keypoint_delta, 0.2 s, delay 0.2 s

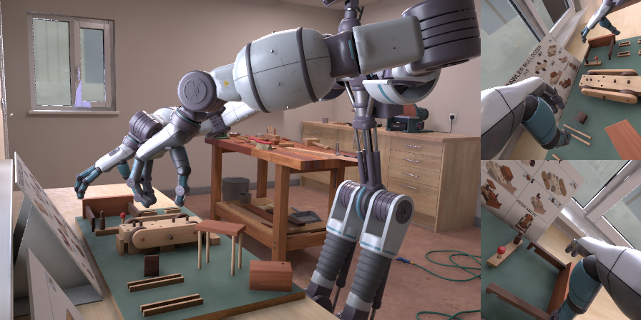R -413 338 1353, -6 99 13, -90 0 -44, 119, tips 22 -35 139, 30 151 139, 6 151 140. L -160 229 905, 8 100 -3, 96 -9 -27, 50, tips 21 -23 153, 34 -93 155, 9 -93 154. Base. Camera 437, 0 15 99, 100 -3 0

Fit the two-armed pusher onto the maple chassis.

R499499500501500499500499499t500500500i500499500m500500500 L508499458467506476498496532t500499500i500500500m500500500 B500500500
